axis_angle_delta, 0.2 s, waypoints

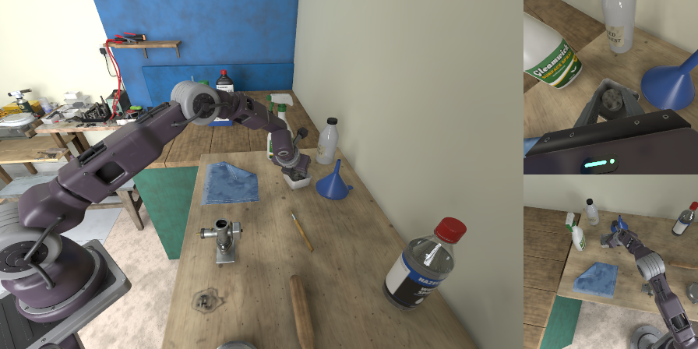R 765 -87 46, 63 14 -76, 21 -98 0, 47. Camera 177 -405 539, 61 50 -61, 64 -77 0

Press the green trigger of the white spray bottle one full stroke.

position: 0.1 0.2 3.0; rotation: 0.35 -0.41 0.84 0.9
